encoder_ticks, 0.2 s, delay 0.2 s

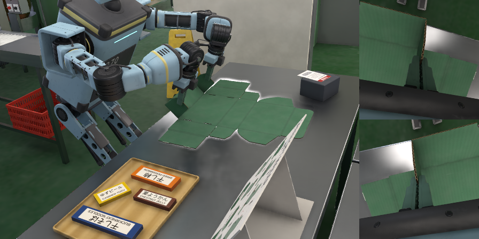R joints 112 30 -80 92 99 -103 65, 483 -135 86, -30 2 -95, 3 100 1, 2. L joints 112 27 -80 89 99 -104 63, 490 120 85, -30 -1 -95, 1 100 -1, 2. Torso joints 363. Base. Camera 1111 -1265 710, -43 76 -48, 89 45 -8
3324,2390,1133,3097,3179,879,2792,2,3324,2352,1135,3061,3170,868,2770,2,363,0,0,2048

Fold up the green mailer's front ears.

3356,2323,1041,2906,3257,876,2671,0,3362,2281,1034,2864,3250,868,2645,0,364,0,0,2048
